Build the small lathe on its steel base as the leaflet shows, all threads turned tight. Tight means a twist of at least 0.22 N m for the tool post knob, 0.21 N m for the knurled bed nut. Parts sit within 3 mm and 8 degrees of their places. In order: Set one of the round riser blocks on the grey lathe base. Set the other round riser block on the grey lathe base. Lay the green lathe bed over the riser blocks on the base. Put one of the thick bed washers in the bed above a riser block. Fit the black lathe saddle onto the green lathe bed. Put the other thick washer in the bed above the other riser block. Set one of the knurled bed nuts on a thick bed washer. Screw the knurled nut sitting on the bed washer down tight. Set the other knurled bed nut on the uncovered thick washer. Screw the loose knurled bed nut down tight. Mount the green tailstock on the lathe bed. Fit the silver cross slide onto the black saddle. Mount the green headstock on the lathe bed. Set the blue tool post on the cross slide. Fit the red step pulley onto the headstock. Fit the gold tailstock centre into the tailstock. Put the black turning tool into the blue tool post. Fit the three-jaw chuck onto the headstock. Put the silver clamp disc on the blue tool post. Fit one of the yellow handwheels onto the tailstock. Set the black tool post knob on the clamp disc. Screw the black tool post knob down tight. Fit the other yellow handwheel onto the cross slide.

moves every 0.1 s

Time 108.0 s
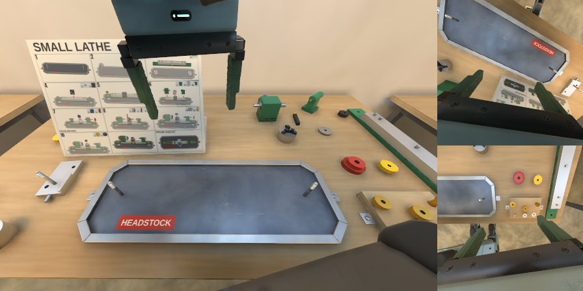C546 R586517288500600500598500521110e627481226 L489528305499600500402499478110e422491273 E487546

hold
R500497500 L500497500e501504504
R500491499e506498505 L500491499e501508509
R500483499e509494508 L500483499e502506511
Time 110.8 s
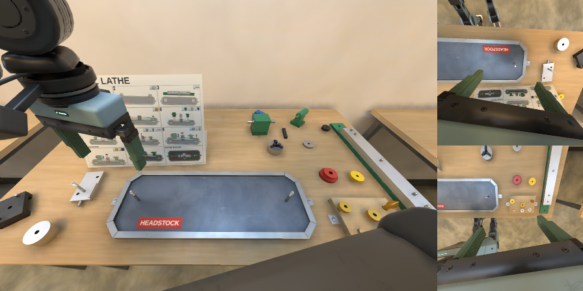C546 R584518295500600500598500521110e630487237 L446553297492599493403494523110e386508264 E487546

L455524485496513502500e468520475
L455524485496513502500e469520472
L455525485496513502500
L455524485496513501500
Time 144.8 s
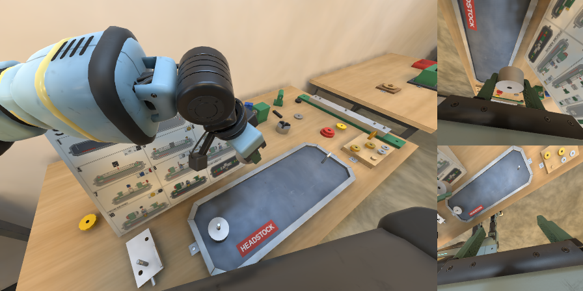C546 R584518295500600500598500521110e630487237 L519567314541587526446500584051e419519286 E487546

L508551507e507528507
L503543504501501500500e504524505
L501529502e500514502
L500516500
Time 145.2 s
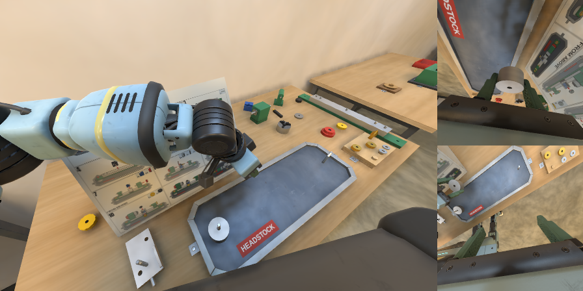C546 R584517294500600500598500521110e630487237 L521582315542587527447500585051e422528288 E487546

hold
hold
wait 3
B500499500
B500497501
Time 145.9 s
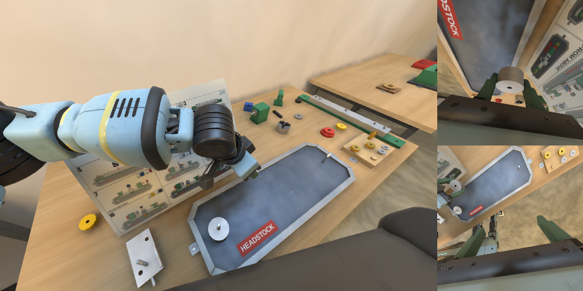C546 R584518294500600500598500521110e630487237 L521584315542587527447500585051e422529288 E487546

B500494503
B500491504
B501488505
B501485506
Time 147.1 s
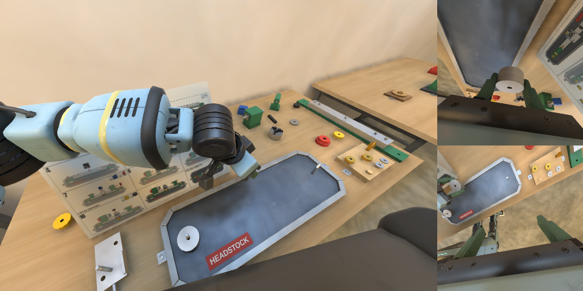C546 R584518295500600500598500521110e630487237 L520584315542587527447500585051e422529288 E487546

B502464515
B502463515
B502461515
B502460516
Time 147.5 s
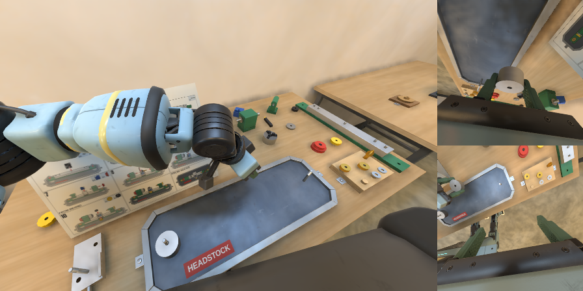C546 R584518295500600500598500521110e632487239 L520584315542587527447500585051e423529288 E487546

B502461516
B502461516
B502460516
B503460517
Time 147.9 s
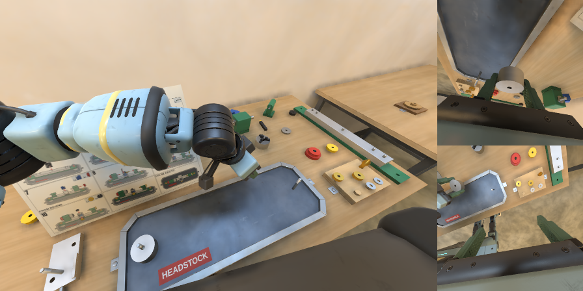C546 R584517294500600500598500521110e630487237 L521584315542587527447500585051e422529288 E487546

B503461516
B502461516
B502462515
B502463515
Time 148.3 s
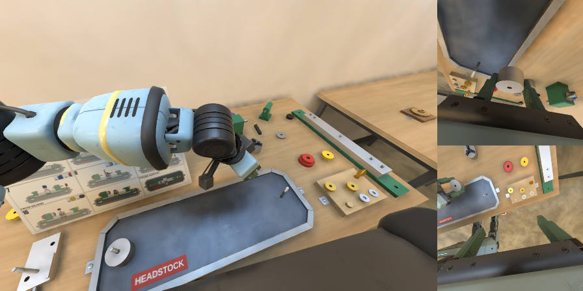C546 R584518294500600500598500521110e630487237 L520584315542587527447500585051e422529288 E487546

B502465514
B502466514
B502468513
B501471512
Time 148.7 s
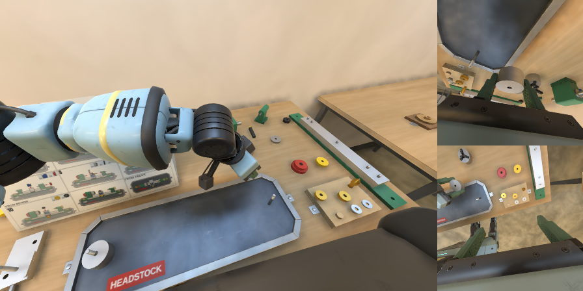C546 R584518294500600500598500521110e630487237 L520584315542587527447500585051e421529288 E487546

B501473511
B501475510
B501477509
B501480508
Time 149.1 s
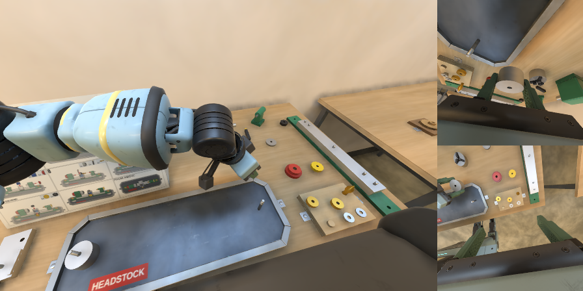C546 R584518294500600500598500521110e630487237 L520584315542587527447500585051e421529288 E487546

B501483507
B501486506
B501490505
B500493503
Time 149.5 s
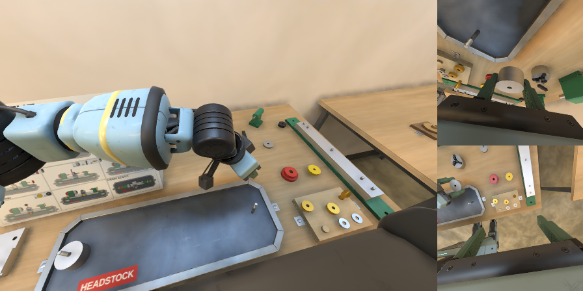C546 R584518295500600500598500521110e630487237 L520584315542587527447500585051e421529288 E487546

B500496502
hold
hold
L501500490
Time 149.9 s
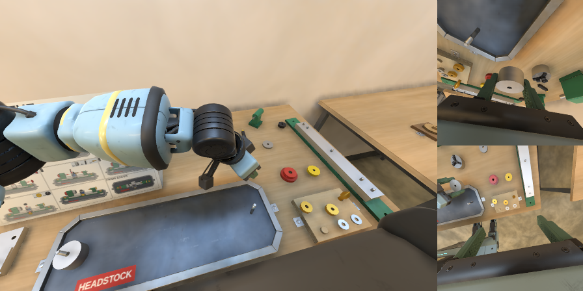C546 R584518295500600500598500521110e630487237 L520584315542587527447500585051e422529288 E487546

L504500477
L508499462
L509499454500499500500
L508500457e511493501
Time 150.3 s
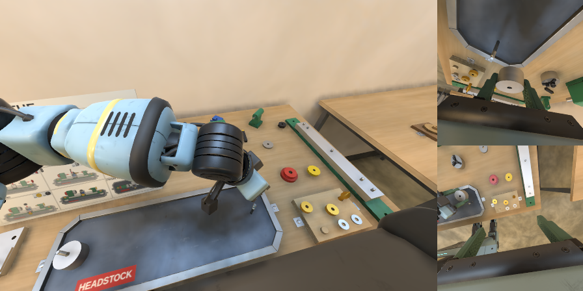C546 R584518294500600500598500521110e630487237 L523583301542587527446499584051e423528289 E487546

L506500469
L504500482
L501501492
hold
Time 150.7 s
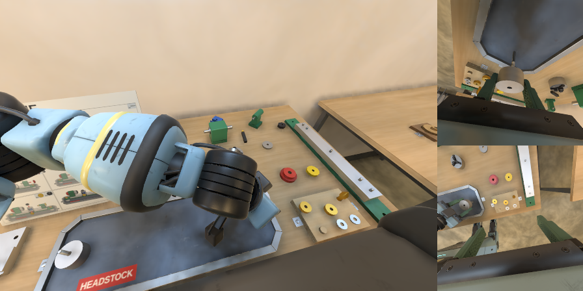C546 R584519295500600500598500521110e630487238 L525585292542587527446500584051e426528289 E487546

L500499500
hold
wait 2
L498503499500500499500
L496507499500500498500
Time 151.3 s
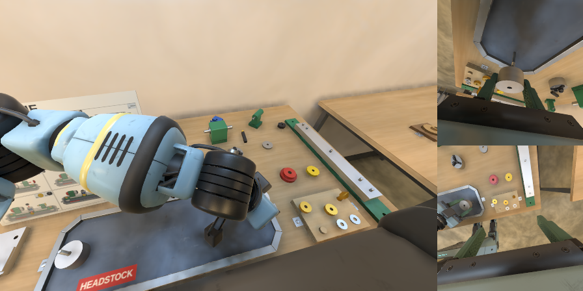C546 R584519295500600500598500521110e630487238 L524586292542586527446500584051e426528289 E487546

L497509499
L499509499
L500507499
L500505500
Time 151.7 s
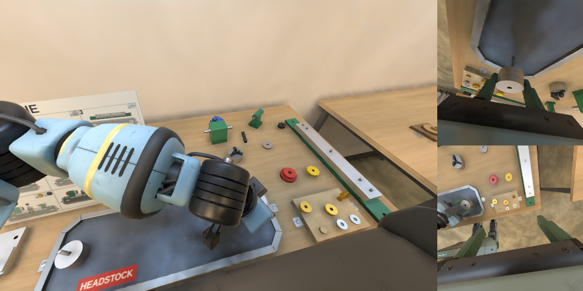C546 R584519295500600500598500521110e630487238 L524589292543586527446501584051e424531289 E487546

L500502500
hold
hold
L500507500
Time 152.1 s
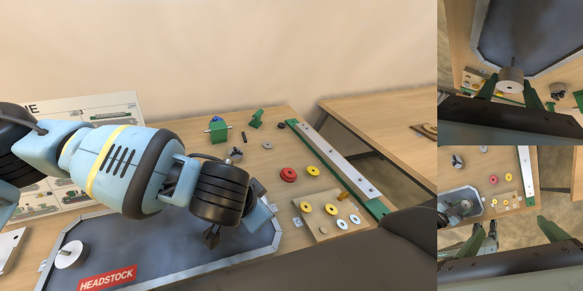C546 R584519295500600500598500521110e630487238 L524590292543586527446501584051e425532289 E487546

L500514500
L500519500
L500521500e503511501
L500520500e503511501
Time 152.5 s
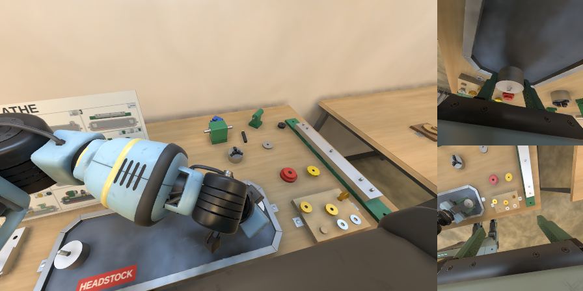C546 R584518295500600500598500521110e630487237 L524598291543586527446501584051e425536290 E487546

L500517500e501510501
L499511501
L499507501
L500503500
hold
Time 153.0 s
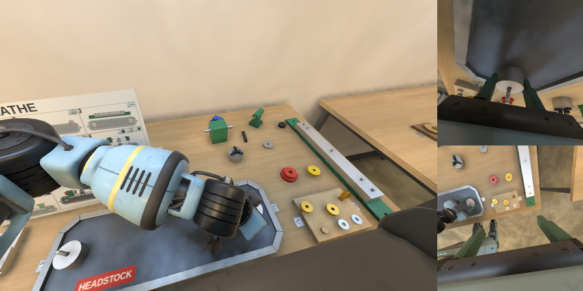C546 R584517294500600500598500521110e630487237 L524601291543586527446501584051e426538290 E487546

hold
hold
R502500501
R504501501500501501500
R507502502501502502500
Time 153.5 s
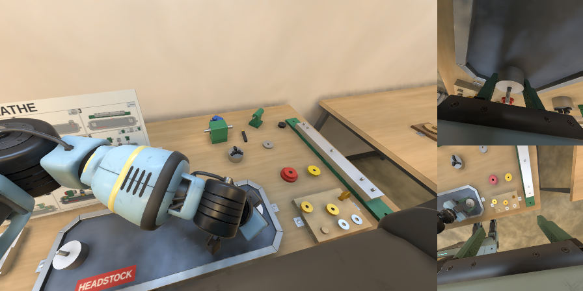C546 R585518295500600500598500521110e631487237 L524601291543586527446500584051e426538290 E487546

R510502503501503503500e506507495
R513503504501503503500e506508494
R514504504502504503500e508511494
R517507505502504504500e510515495
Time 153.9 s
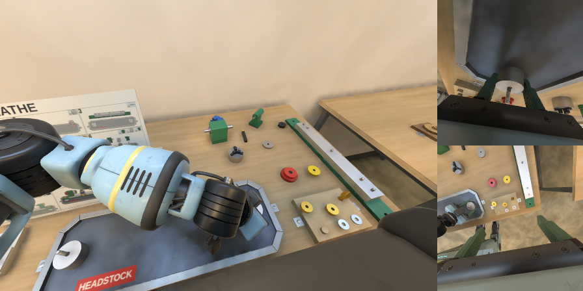C546 R589519296496600501599504517110e634491235 L524601291543586527446500584051e426538290 E487546

R519508506501504505500e510517495
R520510507501505506500e510519496
R521512508501505506500e511521496
R521514508501504506500
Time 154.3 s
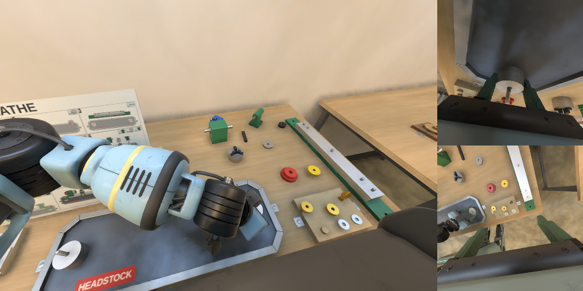C546 R597523298488599504599512510110e638500233 L524601291543586527446500584051e426538290 E487546

R521516509501504506500
R519519511501504506500
R517522512500503505500e510527504
R515524513500502505500e510530508
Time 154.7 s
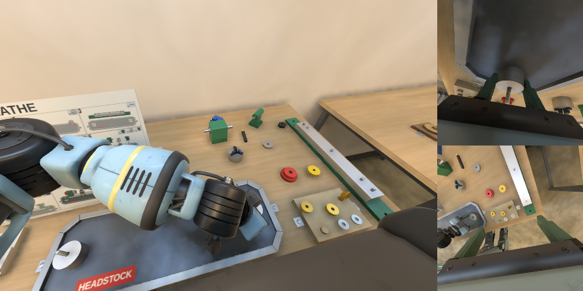C546 R607532303478597506598521504110e643511234 L524601291543586527446500584051e426538290 E487546

R513525515500502505500e508529510
R510526516499501505500e506526512
R506527517499500504500e505527514
R503527518499499503500e503524517
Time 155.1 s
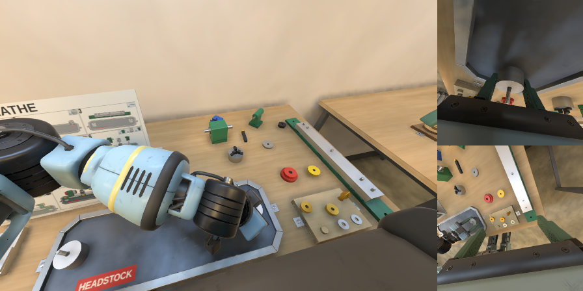C546 R611542309472596506596528502110e646523239 L524601291543586527446500584051e426538290 E487546

R500526519499498502500e501522521
R497525520499497501500e500520521
R494524521499496500500e498515524
R493522521499496498500e498513525
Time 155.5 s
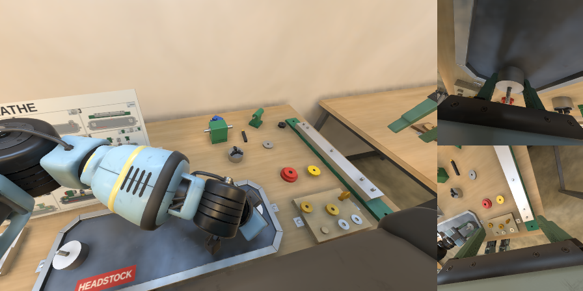C546 R610553317469595503595531505110e646531248 L524601291543586527446500584051e426538290 E487546

R492519521499496497500e496510524
R491517521499496496500e495507524
R491515519499496496500e494504523
R491513518500495495500e493503523
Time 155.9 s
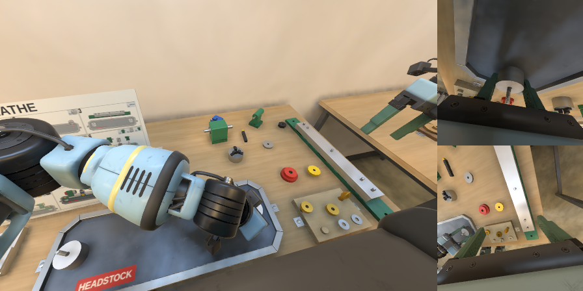C546 R606561327474597499596526512110e644534258 L524601291543586527446500584051e426538290 E487546

R492510518501495494500e493499520 Le500502501
R493508517501496493500e493497520
R494504517501496492500e492493519 Le501502500
R495504515501496493500e492493517
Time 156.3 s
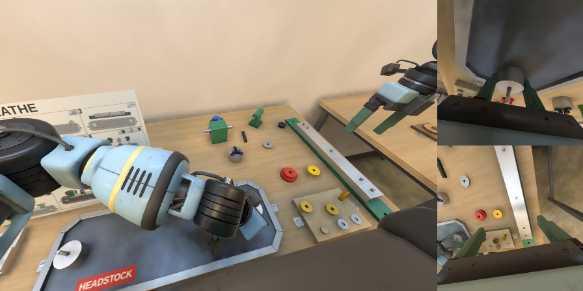C546 R603565334484599498597516518110e641534267 L524601291543586527446500584051e426538290 E487546

R497503513501497494500e494492513 Le501502500
R498502511501498494500e494493511
R499499510501498494500e494493509
R499500509501498494500e494493510
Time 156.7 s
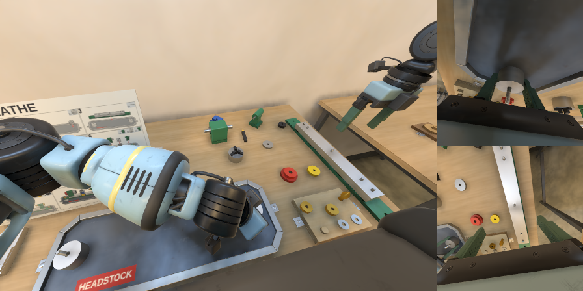C546 R602565339493600499597507522110e638530272 L524601291543586527446500584051e426538290 E487546

R500499508501498495500e495492507
R500499505501499496500
R501499504501500497500
hold
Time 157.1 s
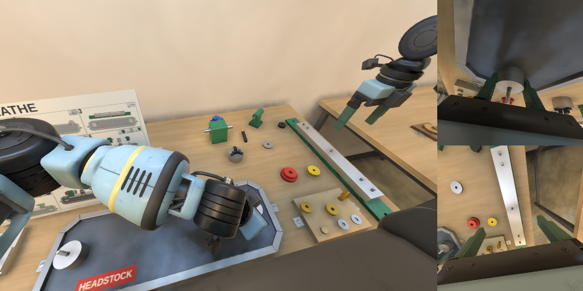C546 R602565341499600500597501524110e637528274 L524601291543586527446500584051e426538290 E487546

R500500501500499499500
hold
R500500500500500500500
hold
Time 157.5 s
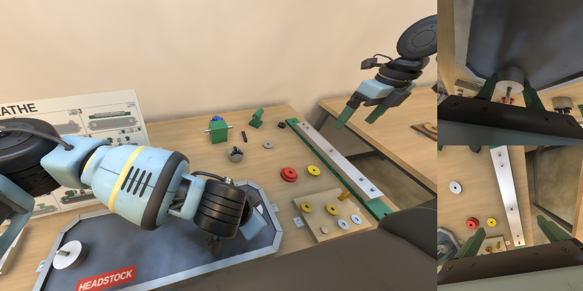C546 R602565342500600500597500525110e636528274 L524601291543586527446500584051e426538290 E487546

hold
L500501500
L500501500500500500514
hold
hold
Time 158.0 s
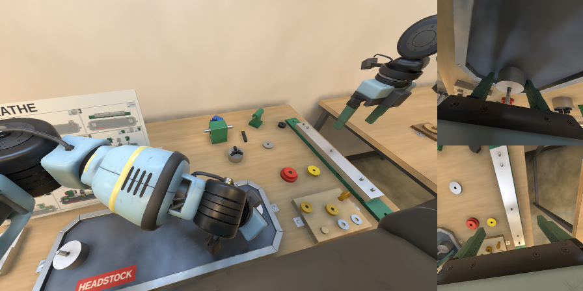C546 R602565342500600500597500524110e636528274 L524601291543586527446500584065e426538290 E487546

hold
R500502500 L500498500
R500510501 L500491500
R500521501 L499483500
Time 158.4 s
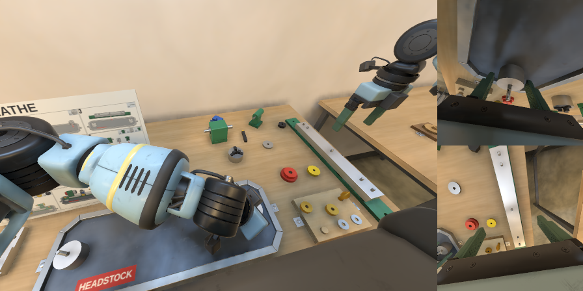C546 R602568342500600500597500524110e637529274 L524599291543586527446500584065e426537290 E487546

R500536500 L493481499
R500545500 L485482497499500501500
R500541500 L469483495498500503500
R500531501500500501460 L454484493497500504500e461479486
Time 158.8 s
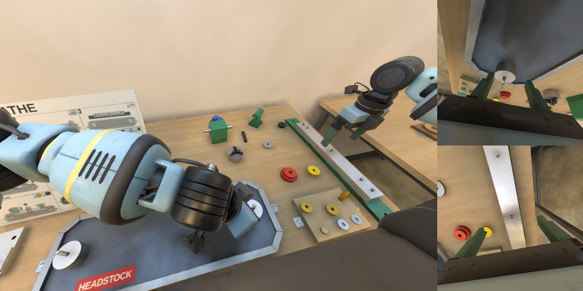C546 R602585342500600500597500525110e637533273 L514591290541588526446501584065e418532288 E487546

R499517501500500501460 L447485492497500505500
R500506500500500500463 L445487492497500505500
R500501500 L444488492497500505500
L444489491497500505500
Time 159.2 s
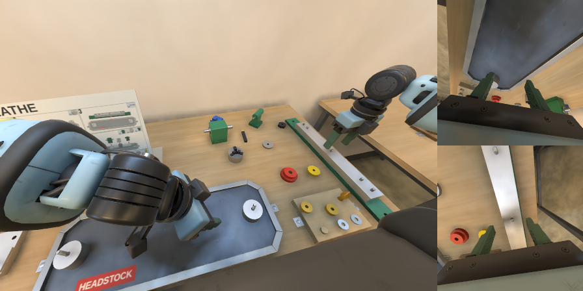C546 R602588342500600500597500525066e638534273 L491585287535591522446500584065e398525278 E487546

L444489491496500506500e454487464
Re501498500 L444488492496500506500e456489459
L444488492497500505500e457493454
L444489491497500505500
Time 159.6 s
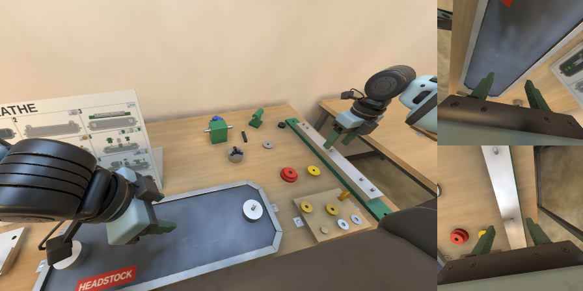C546 R602588342500600500597500525066e638533273 L467580283528594518446500584065e378521261 E487546

L443488491496500506500
L444489491496500506500
R500501500 L443489492497500506500
L444488492497500506500e478504449
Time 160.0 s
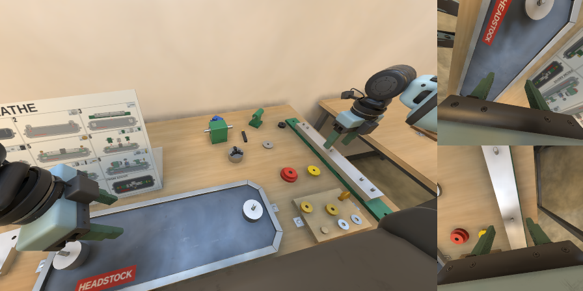C546 R602588342500600500597500525066e638533273 L443575279521597513446500584065e365523239 E487546

L443488492496500505500e484505451
L443488492496500505500
L443489491497500506500
L443488491497500506500
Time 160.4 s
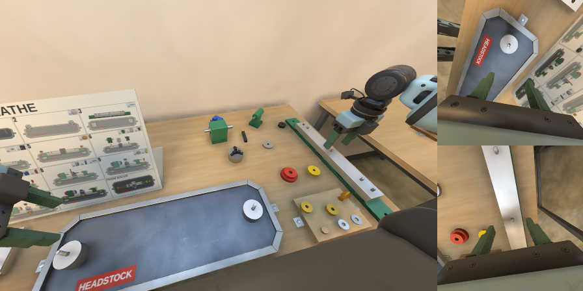C546 R602588342500600500597500525066e638533273 L420570276514599509446500584065e359526219 E487546

L443488492496500506500
L443488492496500506500
L442488492497500506500
L443487491497499506500
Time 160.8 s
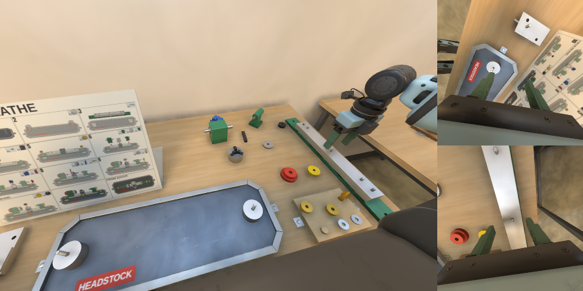C546 R602588342500600500597500525066e638533273 L396565272507600504446500584065e357531206 E487546

L446488492497499505500
L451490493497500505500
L463493495497500504500
L477495497498500503500
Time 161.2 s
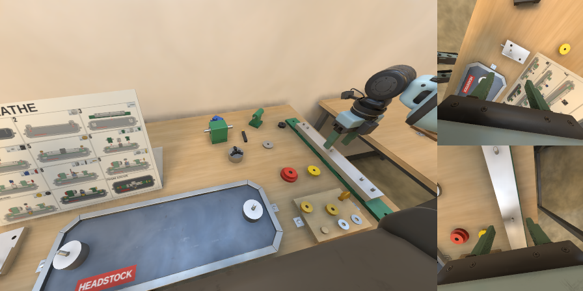C546 R602588342500600500597500525066e638533273 L378561270502600500446501584065e358533200 E487546

L489498499
hold
L499500500
hold
R500501500
R502506500
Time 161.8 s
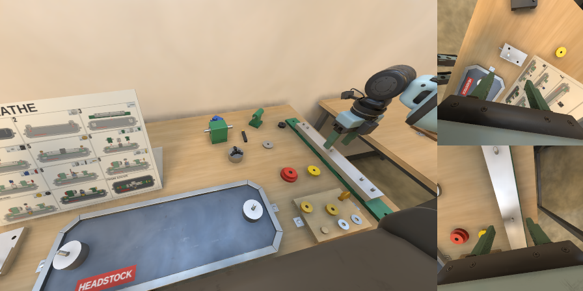C546 R602588342500600500597500525066e638533273 L376560269500600500446500584065e358533200 E487546

R504513501500501500500
R504522501
R503526501
R501524500
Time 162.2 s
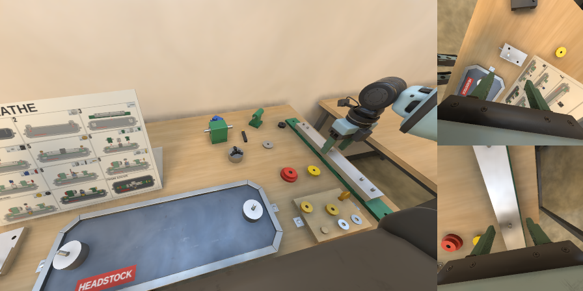C546 R604596342500600500597500524066e638535273 L376560269500600500446500584065e358533200 E487546

R500517500
R500510500
hold
hold
